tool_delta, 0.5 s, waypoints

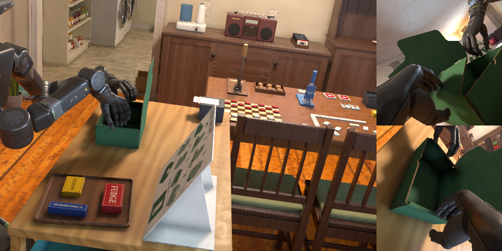R -183 682 1603, 30 95 -9, 34 -1 94, 30, tips 15 24 124, 21 69 125, 4 70 125, -12 70 121, -27 72 109. L -180 694 1869, 48 66 -58, -43 75 49, 47, tips 14 -16 124, 21 -79 126, 4 -77 125, -13 -77 122, -28 -80 109. Base. Camera 779, 5 38 92, 99 -12 0

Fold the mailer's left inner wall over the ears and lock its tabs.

R502499508502501499503t500500500i502506501m500500501r500500500l500500500 L504492516479484533499t500500500i501501499m500500500r500500500l500500500 B500500500
